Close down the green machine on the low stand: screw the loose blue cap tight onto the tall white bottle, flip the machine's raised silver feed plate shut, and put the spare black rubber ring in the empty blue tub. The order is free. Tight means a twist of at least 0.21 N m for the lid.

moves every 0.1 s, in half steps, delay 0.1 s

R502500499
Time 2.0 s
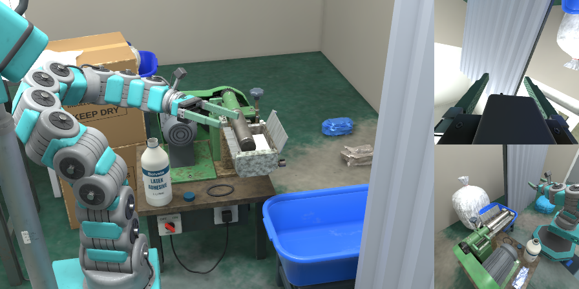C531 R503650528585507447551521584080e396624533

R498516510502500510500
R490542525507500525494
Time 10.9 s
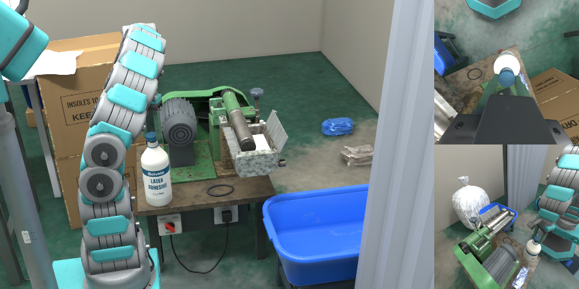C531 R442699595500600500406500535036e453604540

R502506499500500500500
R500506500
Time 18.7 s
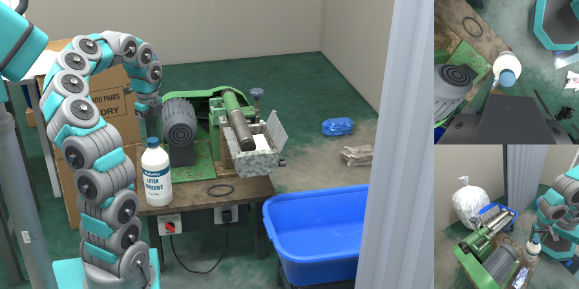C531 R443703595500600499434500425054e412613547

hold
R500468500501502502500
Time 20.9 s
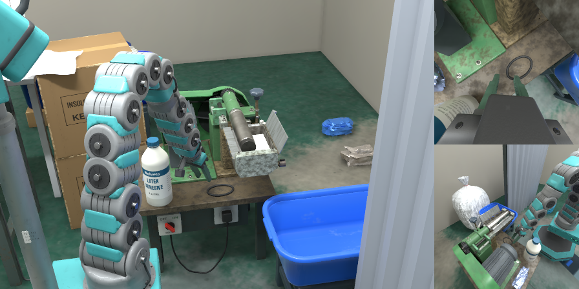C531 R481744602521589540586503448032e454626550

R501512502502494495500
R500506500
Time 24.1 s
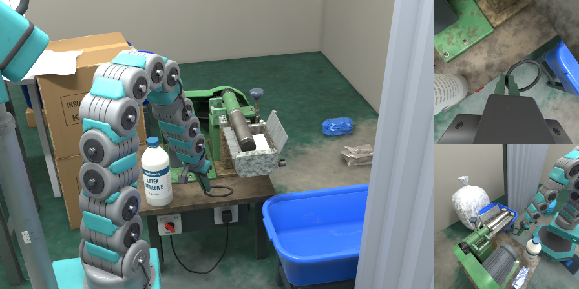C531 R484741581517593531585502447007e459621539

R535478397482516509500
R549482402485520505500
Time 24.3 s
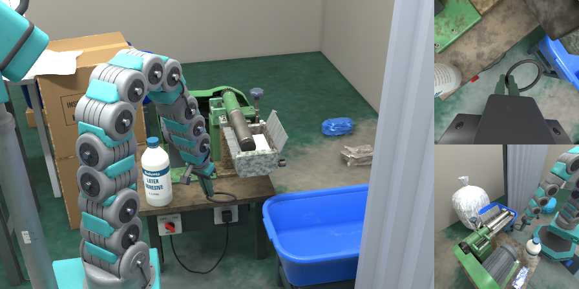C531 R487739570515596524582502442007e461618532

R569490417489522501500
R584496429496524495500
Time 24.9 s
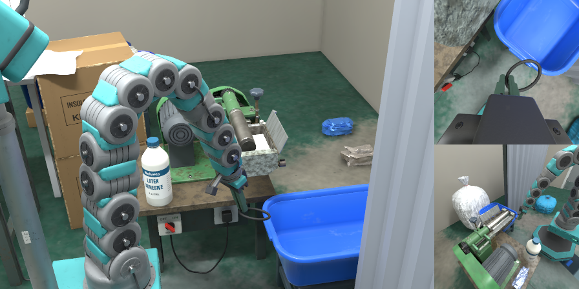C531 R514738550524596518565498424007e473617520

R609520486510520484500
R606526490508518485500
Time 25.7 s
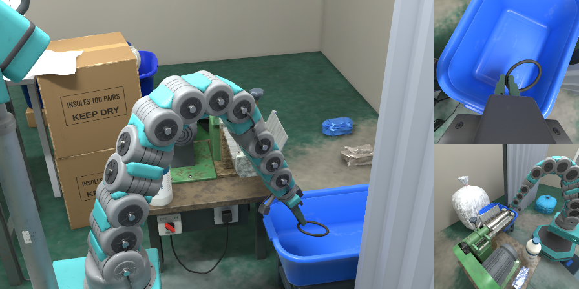C531 R559754552539590520546500411007e505635524

R585552526502506495500
R583556525502506495500
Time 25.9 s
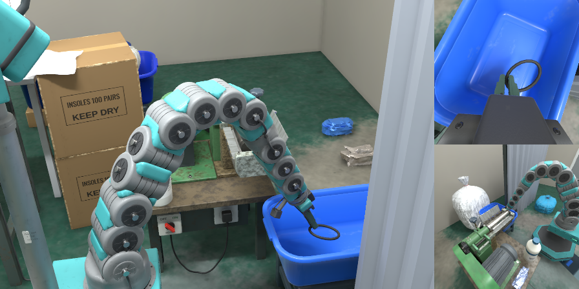C531 R568760555540589520544500410007e512642528

R576558524502506495500
R568562521
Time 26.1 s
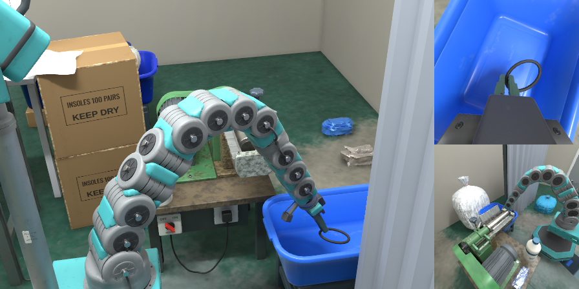C531 R577767558542589519542500409007e519649531

R552566517501502497500
R542566513501502497500
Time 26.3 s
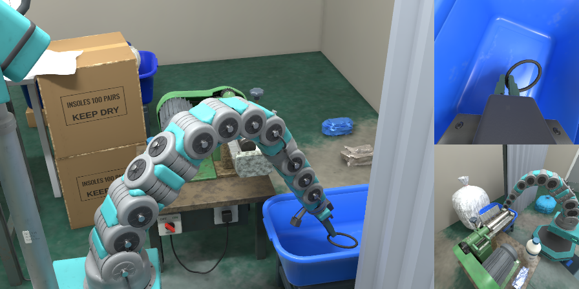C531 R584774560542589519541500409007e524657534

R528566509501502497500
R519562507
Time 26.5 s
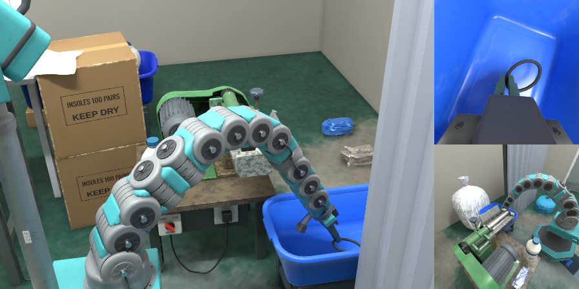C531 R588782562543589518540500408007e528665536

R513548505
R508534503
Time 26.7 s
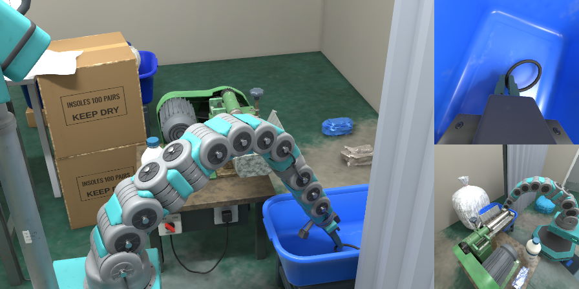C531 R590788562543588518540499408007e531672537

R503518501
hold
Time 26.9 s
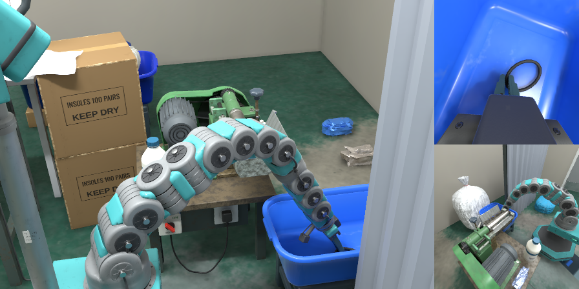C531 R591792563543588518540499408007e532676538

hold
hold
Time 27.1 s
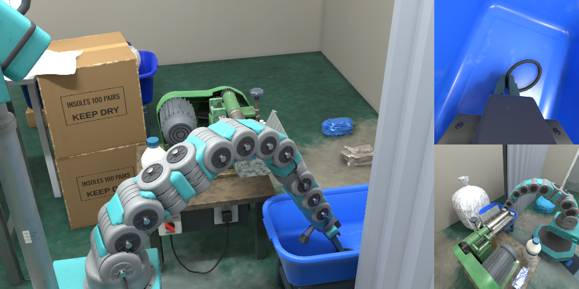C531 R591792563543588518540500408007e532677538

R500498500
R500498500500500500517
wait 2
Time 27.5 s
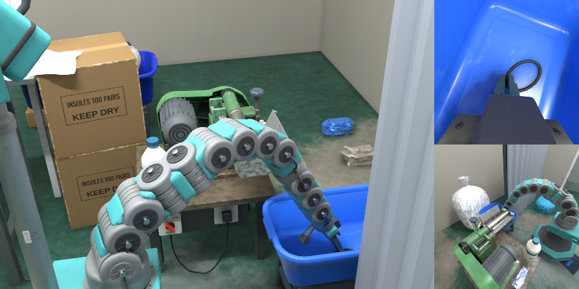C531 R591792563543588518540500408007e532677538

hold
hold
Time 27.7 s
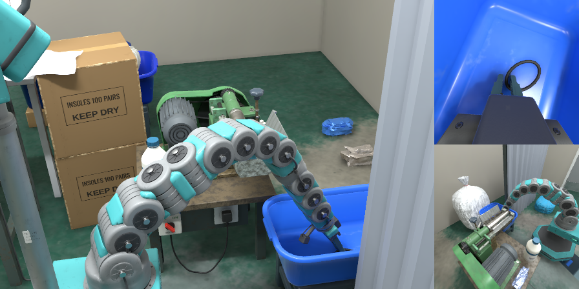C531 R591792563543588518540500408020e532677538

hold
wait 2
R496468500
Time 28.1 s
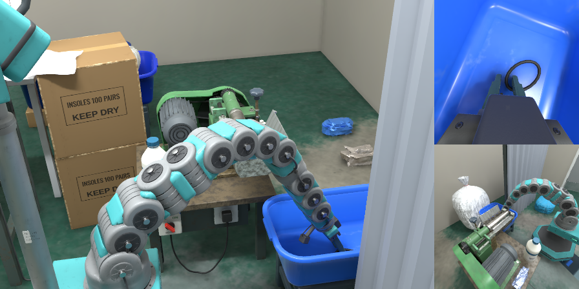C531 R591792563543588518540500408024e532677538

R493436499
R487412502500494500500
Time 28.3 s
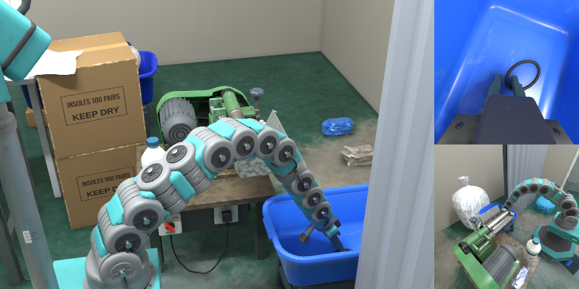C531 R591789563544588518540500408024e532674537

R484402508500488500500
R482394517501482502500
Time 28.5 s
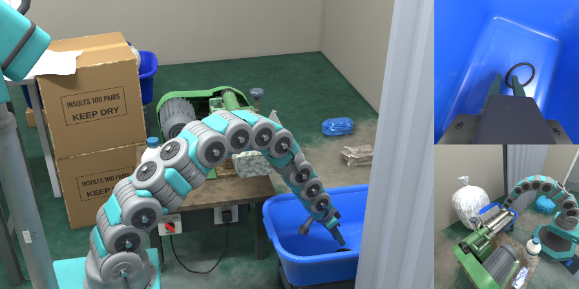C531 R589780563544588519541500409024e529666536

R479396525501476502500
R481394529501472502500
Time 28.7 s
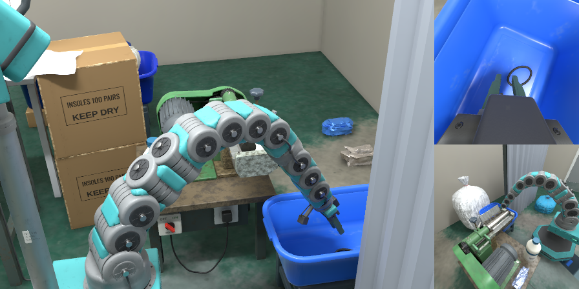C531 R587769564542588523547500412024e527657532

R479396530501470502500
R481392529502470499500
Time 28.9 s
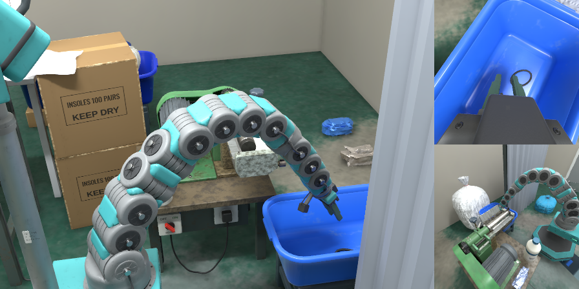C531 R585757568540588527556500417024e524648528

R478396528502472499500
R479392530504472498500
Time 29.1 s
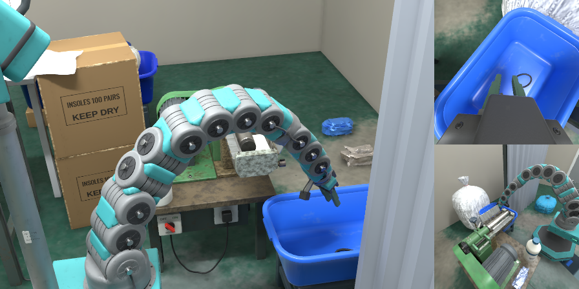C531 R583746571537587532565501424024e522641524

R475398532504470498500
R471400538504474498500
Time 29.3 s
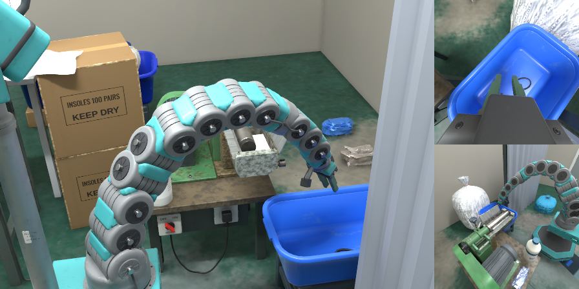C531 R581734574534587537572501431024e519634520

R466404545503478496500
R456416556503482496500
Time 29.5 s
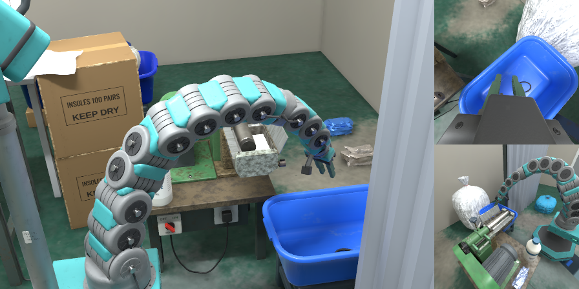C531 R578723578531586541579501438024e516629518

R449428566504488498500
R443440571
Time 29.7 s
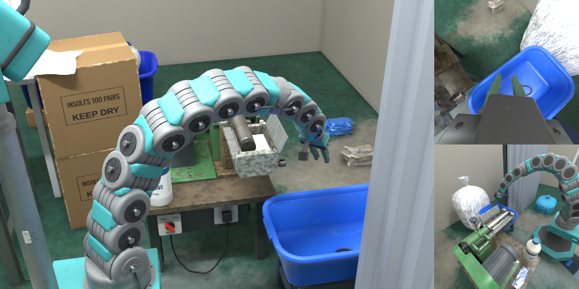C531 R573714584530585544583500444024e511624519

R439452573500496500500
R436462566
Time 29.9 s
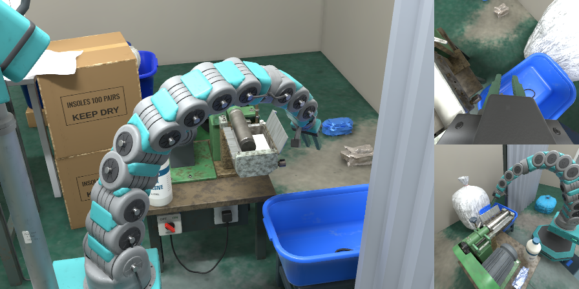C531 R567707592529584545584500446024e506620523

R435470550
R439480526501500502500
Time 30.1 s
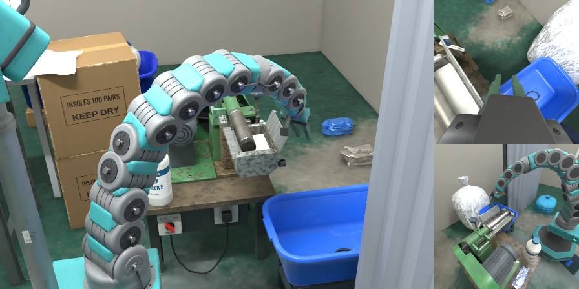C531 R560703599529585545584499446024e501617529

R444488509
R449492500
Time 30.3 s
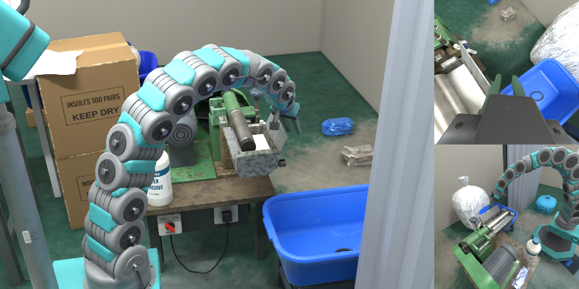C531 R553701602529585545584500446024e496614531

R449500500
R450506497
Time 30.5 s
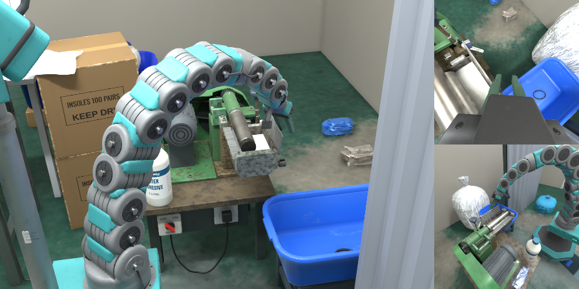C531 R548700602529584545584500446024e491612530

R455502493
R462480485
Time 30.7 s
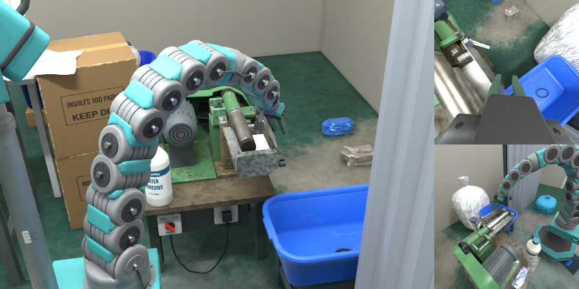C531 R542701602529585545584500446024e488611530

R470456474500500500520
R484432466e468462464
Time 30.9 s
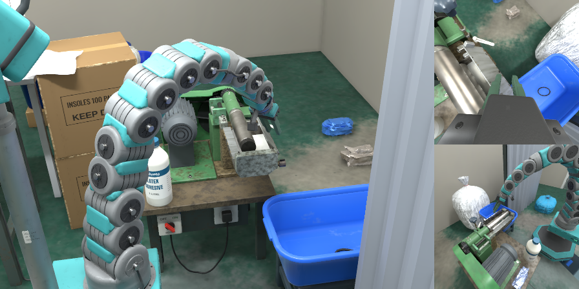C531 R538700601529584545584500446024e484609528

R497414461500500500540e474458459
R501412464500498500540e480462458
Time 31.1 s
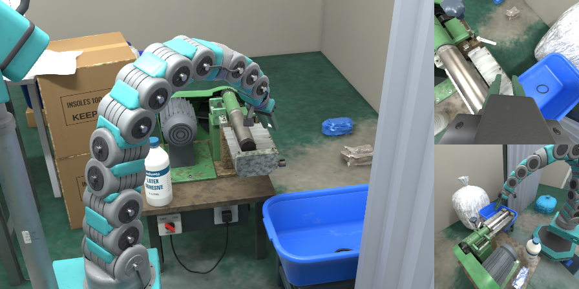C531 R536693597529584545584500446026e480605524

R502426466499498503540
R503444474499500503533
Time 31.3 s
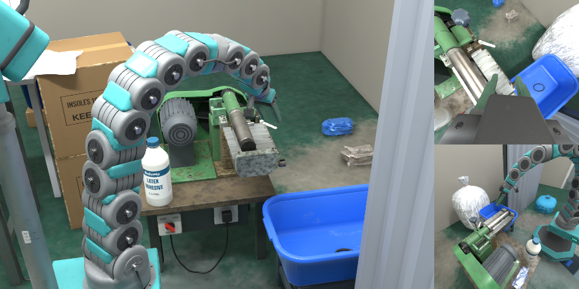C531 R536683593529584546584500447044e478601519

R503456483500500500527
R501472488
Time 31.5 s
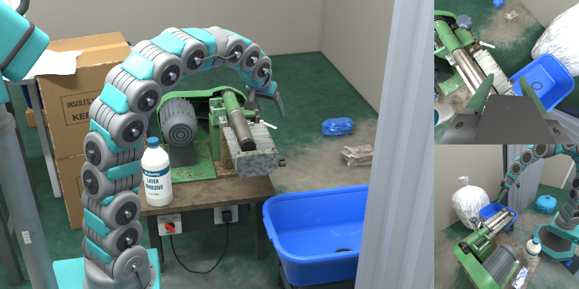C531 R536677590528584546584501447062e477598516

R499484494
R498492496
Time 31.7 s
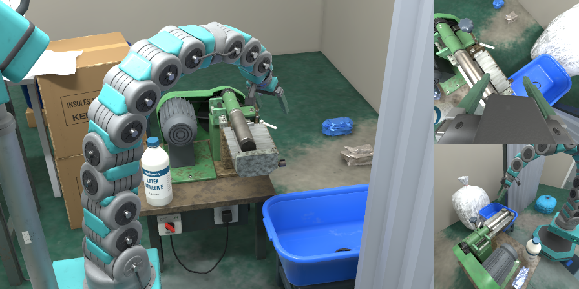C531 R536674589528584546585501447079e476597514

R499496498
hold
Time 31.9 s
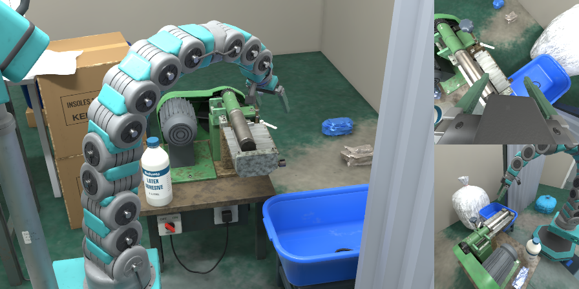C531 R536673589528584546585501447080e476597514

hold
hold
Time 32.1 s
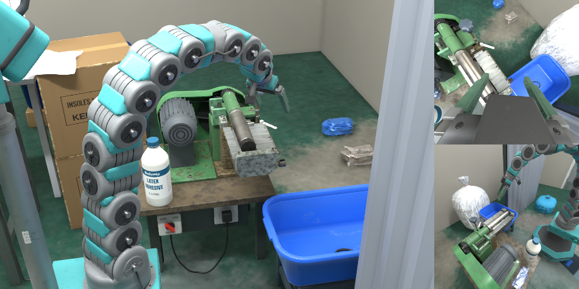C531 R536673589528584546585501447080e476597514

hold
hold
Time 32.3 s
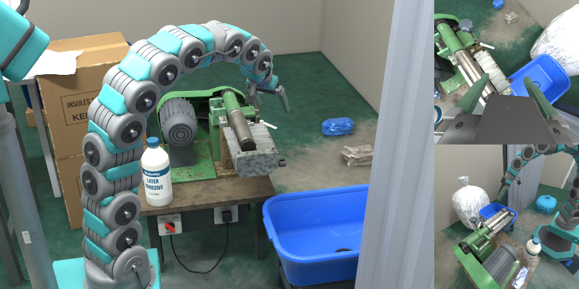C531 R536673589528584546585500447080e476597514

hold
hold
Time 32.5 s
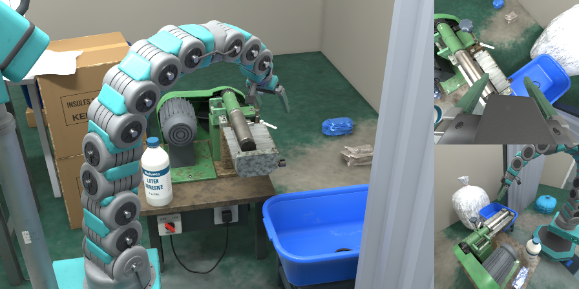C531 R537673589528584546585500447080e476597514

hold
hold
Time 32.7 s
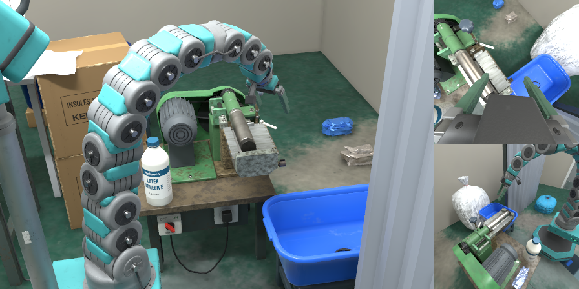C531 R537673589528584546585500447080e476597514

done
